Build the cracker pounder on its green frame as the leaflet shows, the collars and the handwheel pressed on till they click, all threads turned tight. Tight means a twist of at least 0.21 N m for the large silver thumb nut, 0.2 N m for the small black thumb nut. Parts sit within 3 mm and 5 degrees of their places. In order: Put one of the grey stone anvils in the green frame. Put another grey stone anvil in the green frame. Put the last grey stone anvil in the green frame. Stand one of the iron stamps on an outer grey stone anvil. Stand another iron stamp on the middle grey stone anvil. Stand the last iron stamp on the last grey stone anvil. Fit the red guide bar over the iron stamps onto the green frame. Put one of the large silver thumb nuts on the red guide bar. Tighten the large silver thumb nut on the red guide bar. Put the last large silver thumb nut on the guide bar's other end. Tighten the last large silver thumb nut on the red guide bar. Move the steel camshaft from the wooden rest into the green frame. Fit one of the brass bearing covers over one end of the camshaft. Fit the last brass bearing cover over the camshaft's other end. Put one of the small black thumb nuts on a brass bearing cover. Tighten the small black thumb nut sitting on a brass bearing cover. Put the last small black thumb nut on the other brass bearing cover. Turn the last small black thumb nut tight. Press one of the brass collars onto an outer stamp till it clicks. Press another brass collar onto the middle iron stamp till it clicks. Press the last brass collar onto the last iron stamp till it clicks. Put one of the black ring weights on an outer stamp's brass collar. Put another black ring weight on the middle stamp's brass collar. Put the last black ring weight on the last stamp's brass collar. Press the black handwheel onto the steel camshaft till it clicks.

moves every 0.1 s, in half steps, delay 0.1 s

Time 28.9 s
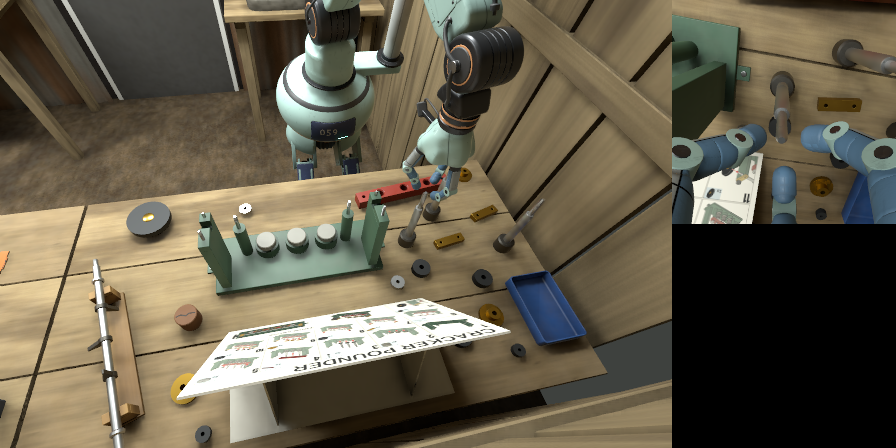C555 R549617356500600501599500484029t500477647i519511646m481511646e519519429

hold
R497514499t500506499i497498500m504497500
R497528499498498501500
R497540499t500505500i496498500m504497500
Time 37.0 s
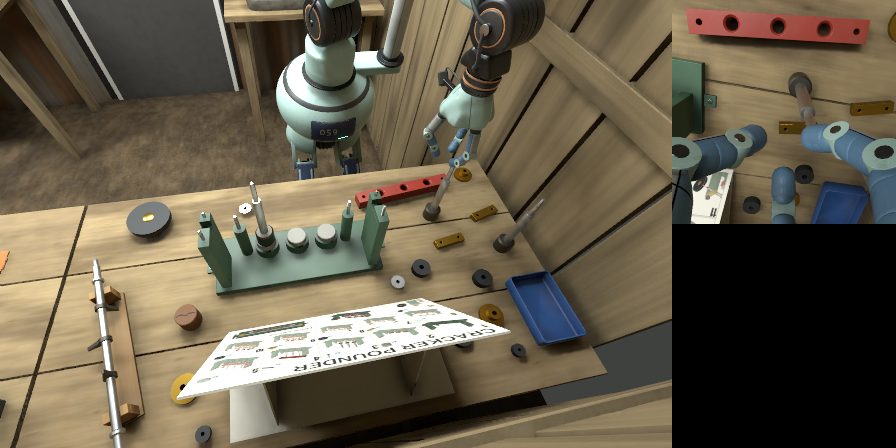C555 R564614376499600500599501484029t500478646i519511646m480511646e519512441

R521520503
R506508499
hold
hold
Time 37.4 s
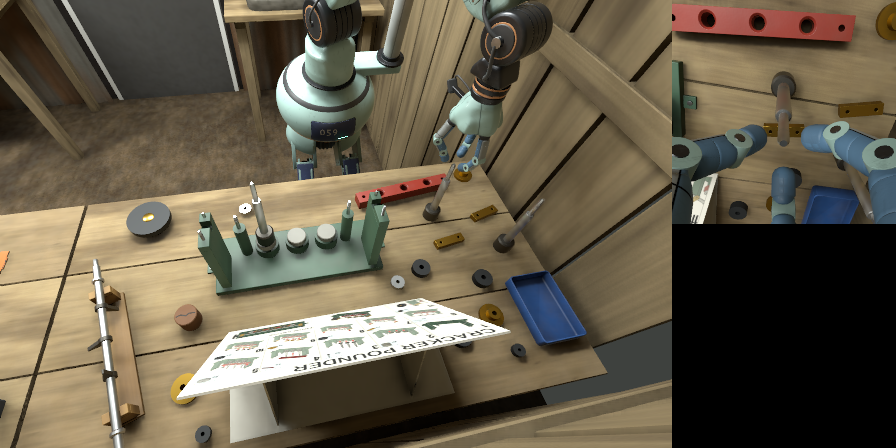C555 R568618376500600500599500484029t500478646i519511646m480511646e523514439

hold
R499512498t500504500i497498500m504498500
R499526498500498500500
R501540497t500504500i497498500m504498500
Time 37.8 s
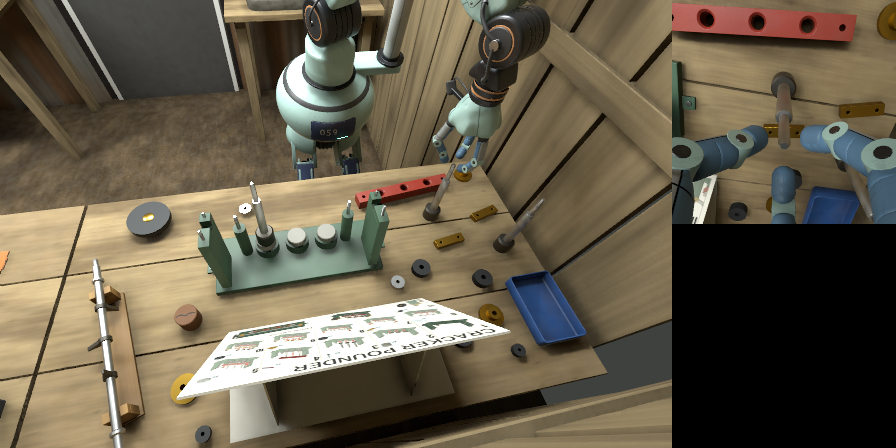C555 R568620376500600500599500484026t500480646i518511646m482510646e523514438

R502544499t500504500i497498500m504498500
R500536500t500504500i497498500m504498500
R498524501t500504500i496498500m504498500
R500512500t500504500i496498500m504498500
